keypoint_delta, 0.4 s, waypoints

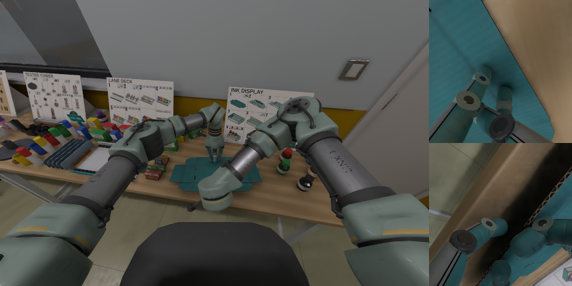R 3 552 274, 0 91 42, 0 -42 91, 10, tips 0 0 147, 17 10 109, -16 10 109. L 2 551 464, 0 99 -11, 1 11 99, 32, tips 0 -34 130, 14 -12 156, -19 -5 156. Base. Head 0 44. Camera 1416, 0 69 72, 100 0 0

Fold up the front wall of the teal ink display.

R500500499500497505500501497t500501500i500500500m500500501 L498480456501500499501497491t500500500i502498500m498495501
